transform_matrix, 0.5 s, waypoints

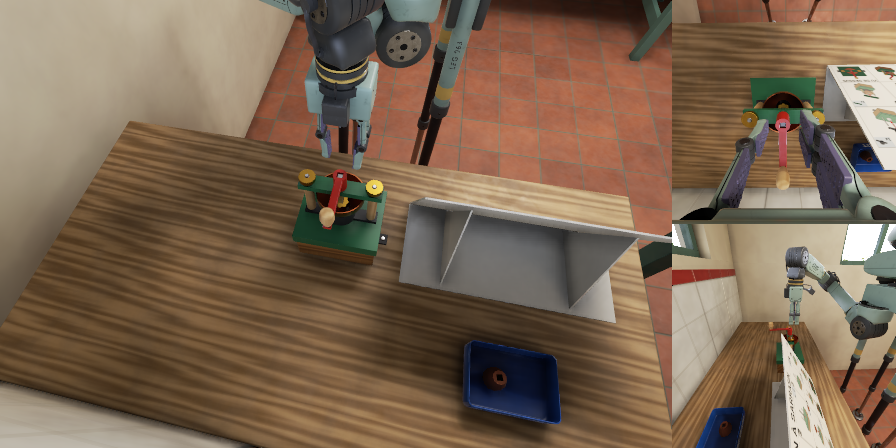R 567 -58 271, 0 0 -100, 3 100 0, 39. Base. Camera 932 11 725, -45 -11 -89, -19 98 -2
matrix: -0.999 0.034 0.003 0.567 0.034 0.999 0.000 -0.058 -0.003 0.000 -1.000 0.271; gripper: 0.039
base: 0.000 0.000 0.000

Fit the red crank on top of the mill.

matrix: -0.999 0.034 -0.001 0.490 0.034 0.999 0.002 -0.045 0.001 0.002 -1.000 0.286; gripper: 0.090
